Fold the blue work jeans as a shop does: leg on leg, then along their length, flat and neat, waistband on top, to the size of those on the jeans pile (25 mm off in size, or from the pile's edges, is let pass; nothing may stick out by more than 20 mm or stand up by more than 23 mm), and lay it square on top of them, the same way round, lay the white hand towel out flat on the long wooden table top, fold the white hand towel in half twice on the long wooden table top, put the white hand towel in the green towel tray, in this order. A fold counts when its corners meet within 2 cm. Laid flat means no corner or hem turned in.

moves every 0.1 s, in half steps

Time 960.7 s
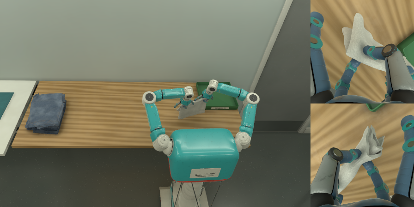C545 R613858623487595529519532407006t500489621i575500622m500509620r424500622e685817578 L571859604500595532479469592006t500511621i575500622m500491620r424500621e501811568

R522490514504512500500 L513490531506512501500
R517492510504510502500 L511492525504510502500
R513494507502508502500 L508494517502506500500
R508494503502504500500 L505496512502504500500
R504496502
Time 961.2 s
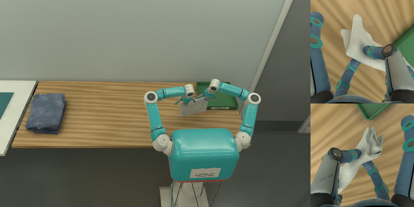C545 R616857625489594533513534407006t500489621i575500622m500509620r424500622e688816577 L573858610501594535485466593006t500511621i575500622m500491620r424500621e504812569

hold
hold
hold
hold
L500496498
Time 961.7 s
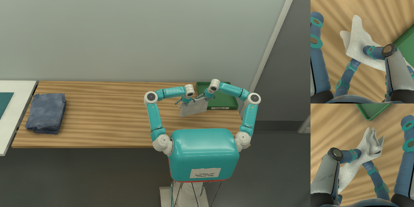C545 R616857625489594533513534407006t500489621i575500622m500509620r424500622e688816577 L574858610502594535485466593006t500511621i575500622m500491620r424500621e504812569

hold
hold
hold
hold
hold
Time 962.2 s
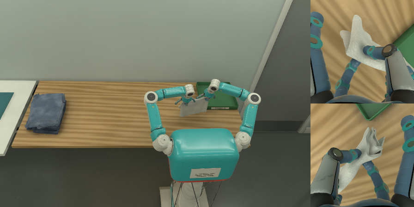C545 R616857625489594533513534407006t500489621i575500622m500509620r424500622e688816577 L574858610501594535485466593006t500511621i575500622m500491620r424500621e504812569

hold
hold
hold
B500500497
B502500487
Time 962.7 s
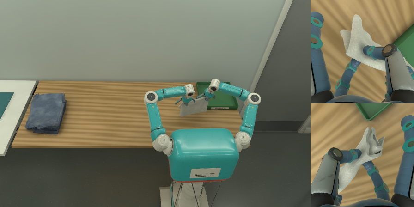C545 R617857625489594533512534407006t500489621i575500622m500509620r424500622e688816577 L574858610502594535485466593006t500511621i575500622m500491620r424500621e504812569

B505500469
R504496498 B507499451
R506496499500502500500 L504498500 B509497441
R504498500 B510495438
B510493441
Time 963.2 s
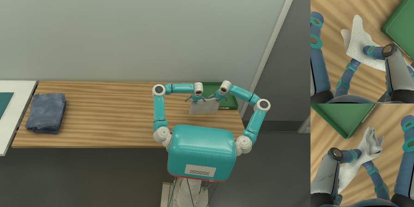C545 R642857622497594534492534406006t500489621i575500622m500509620r424500622e700816562 L597858616509594534505466594006t500511621i575500622m500491620r424500621e518812588

B509490451
B507488466
B505486480
hold
R496494496 L495494494
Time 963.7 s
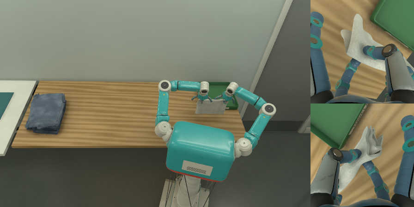C545 R653857619500594534483534407006t500489621i575500622m500509620r424500622e706816552 L608858617512594533514466593006t500511621i575500622m500491620r424500621e529812600

hold
hold
R502498500
hold
hold
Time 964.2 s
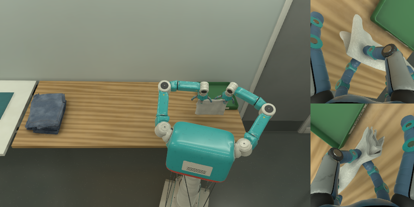C545 R653857619500594534483534407006t500489621i575500622m500509620r424500622e706816551 L607858617512594533514466593006t500511621i575500622m500491620r424500621e529812599

hold
hold
hold
B500500500
hold
